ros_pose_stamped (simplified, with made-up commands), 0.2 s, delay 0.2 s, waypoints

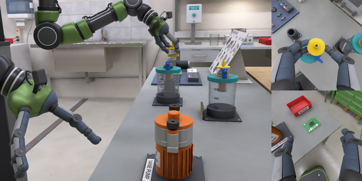R 495 -294 129, 69 -24 -68, -33 -94 0, 126, tips 0 -75 146, 12 74 147, -12 74 147. L 470 449 229, 36 50 -79, 81 -58 0, 38, tips 0 27 145, 12 -28 146, -12 -28 146. Base. Camera 810 -653 351, -41 88 -25, 91 41 -2
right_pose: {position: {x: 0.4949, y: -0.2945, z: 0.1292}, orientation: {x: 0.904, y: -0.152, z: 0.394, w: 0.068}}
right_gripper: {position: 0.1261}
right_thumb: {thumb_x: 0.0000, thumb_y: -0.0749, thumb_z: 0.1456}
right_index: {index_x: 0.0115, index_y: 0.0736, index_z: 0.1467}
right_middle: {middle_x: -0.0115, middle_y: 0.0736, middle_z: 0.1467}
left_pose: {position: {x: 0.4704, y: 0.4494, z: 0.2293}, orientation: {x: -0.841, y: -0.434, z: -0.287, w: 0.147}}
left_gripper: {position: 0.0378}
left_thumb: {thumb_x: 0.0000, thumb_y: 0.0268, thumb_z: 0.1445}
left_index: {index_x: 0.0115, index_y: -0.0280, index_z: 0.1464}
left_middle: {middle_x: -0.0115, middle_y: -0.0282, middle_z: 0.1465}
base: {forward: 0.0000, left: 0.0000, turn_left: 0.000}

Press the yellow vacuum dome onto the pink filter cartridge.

right_pose: {position: {x: 0.4944, y: -0.2950, z: 0.1293}, orientation: {x: 0.904, y: -0.153, z: 0.394, w: 0.066}}
left_pose: {position: {x: 0.4482, y: 0.4565, z: 0.2051}, orientation: {x: -0.800, y: -0.508, z: -0.270, w: 0.172}}
left_gripper: {position: 0.0232}
left_thumb: {thumb_x: 0.0000, thumb_y: 0.0063, thumb_z: 0.1373}
left_index: {index_x: 0.0115, index_y: -0.0105, index_z: 0.1413}
left_middle: {middle_x: -0.0115, middle_y: -0.0107, middle_z: 0.1415}
base: {forward: 0.0000, left: -0.0001, turn_left: 0.000}
